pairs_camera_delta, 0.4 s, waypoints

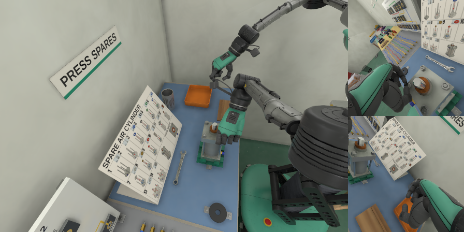R 221 -167 796, 10 67 73, -98 20 -4, 8, tips 17 30 106, 18 64 108, 6 44 74, -10 40 66, -21 39 60. L 186 88 630, 10 66 74, 52 -67 53, 1, tips 18 -35 105, 19 -59 107, 6 -43 71, -10 -40 63, -21 -39 56. Base. Camera 729, -10 -67 -74

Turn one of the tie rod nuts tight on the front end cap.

R: position x=+0 y=+0 z=+0 grip=-1 thumb thumb_x=+0 thumb_y=+0 thumb_z=+0 index index_x=+0 index_y=+0 index_z=+0 middle middle_x=+0 middle_y=-1 middle_z=+0 ring ring_x=+0 ring_y=+0 ring_z=+0 little little_x=+0 little_y=+0 little_z=-1 | L: position x=-3 y=+0 z=+0 rotation rx=+4.4 ry=+28.2 rz=+31.7 grip=-1 thumb thumb_x=+0 thumb_y=-8 thumb_z=-4 index index_x=+0 index_y=+9 index_z=-4 middle middle_x=+0 middle_y=+0 middle_z=-5 ring ring_x=+0 ring_y=+0 ring_z=-5 little little_x=+0 little_y=+0 little_z=-4 | base forward=+0 left=+0 turn_left=+0.0
